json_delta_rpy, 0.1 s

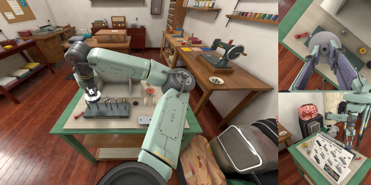R 682 176 948, 29 18 -94, 50 -87 -1, 20. Camera 239 -13 1315, 73 -12 -67, -16 -99 0

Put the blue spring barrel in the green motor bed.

{"arm": {"position": {"x": -0.1, "y": -0.2, "z": -3.9}, "rotation": {"roll": 0.0, "pitch": 0.2, "yaw": 0.0}, "grip": 0.14}}
